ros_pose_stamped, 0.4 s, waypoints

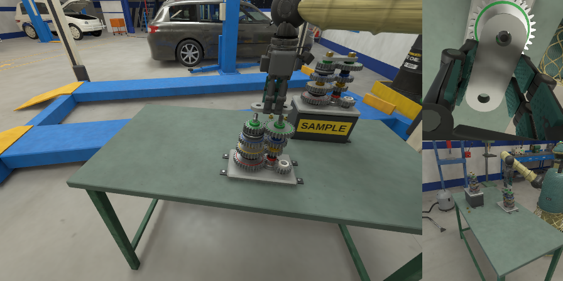R 602 -292 252, 0 0 -100, -94 35 0, 43. Base. Head -11 35. Camera 137 -18 482, 80 -16 -58, -20 -98 0
pose: {position: {x: 0.6019, y: -0.2924, z: 0.2519}, orientation: {x: 0.570, y: -0.822, z: 0.000, w: 0.002}}
gripper: {position: 0.0434}
base: {forward: 0.0000, left: 0.0000, turn_left: 0.000}
head: {pan: -0.198, tilt: 0.615}

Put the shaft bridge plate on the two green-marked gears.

pose: {position: {x: 0.5995, y: -0.2876, z: 0.2378}, orientation: {x: 0.570, y: -0.821, z: 0.000, w: 0.002}}
gripper: {position: 0.0335}
